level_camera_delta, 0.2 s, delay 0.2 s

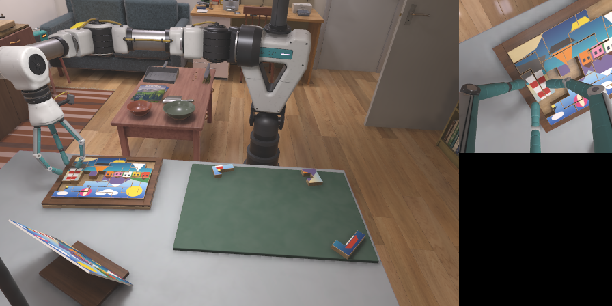R -434 562 707, 10 99 -3, 54 -8 -84, 40, tips 0 -26 200, 23 14 199, -23 13 199. Base. Camera 615, 2 58 82, 100 -4 0

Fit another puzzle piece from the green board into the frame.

R595486504500452510501t500500500i500500500m500500500 B500500500
